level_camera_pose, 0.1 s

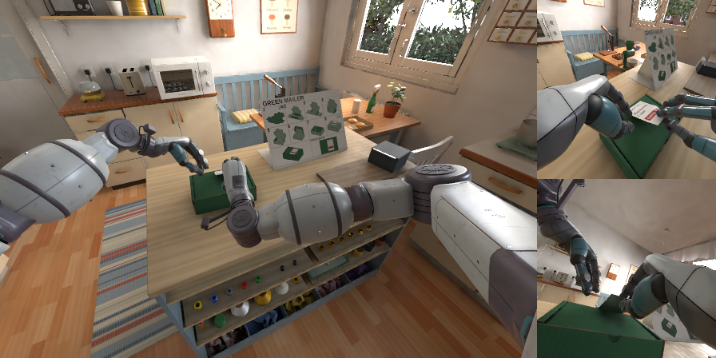R -138 425 584, -31 48 82, 6 -85 52, 0, tips 22 46 152, 30 62 154, 6 65 154. L -237 424 608, 58 81 -9, -16 0 -99, 10, tips 22 -43 154, 30 -74 155, 6 -74 154. Base. Head -19 38. Camera 552, 0 61 79, 100 0 0
R465606396469548582506415552000t500500500i500500500m500500500 L441606402558581491484500401010t500500500i500500500m500500500 B500500500 E500500

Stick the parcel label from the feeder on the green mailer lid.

R466609395t501506498i500496499m500498499 L441606402558581491484500401011t500501500
